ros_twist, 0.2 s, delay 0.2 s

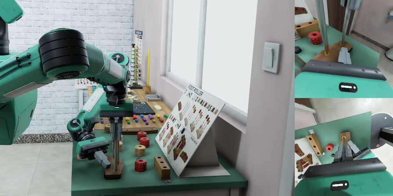R 475 -144 144, 1 0 -100, -100 -10 -1, 11. L 443 -116 32, 57 -72 -39, -79 -62 -1, 0. Camera 499 -1319 523, 6 98 -20, 100 -6 3

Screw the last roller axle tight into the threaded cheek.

right_twist: {linear: {x: 0.000, y: -0.001, z: 0.000}, angular: {x: 0.03, y: 0.00, z: 1.02}}
right_gripper: {position: 0.021}
left_twist: {linear: {x: 0.000, y: 0.000, z: 0.000}, angular: {x: 0.00, y: 0.00, z: 0.00}}
left_gripper: {position: 0.000}
